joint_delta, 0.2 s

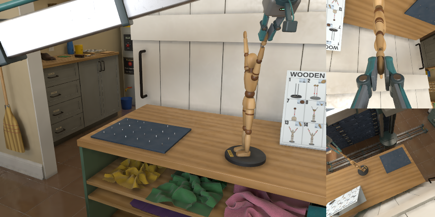R joints 63 104 251 251 45 -101 -81, 612 -755 428, 61 33 -72, -48 88 0, 9. Torso joints 703. Base. Camera -230 -880 474, 84 45 -30, 46 -89 -2

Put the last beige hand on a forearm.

R498497499499499504499491 B500500500
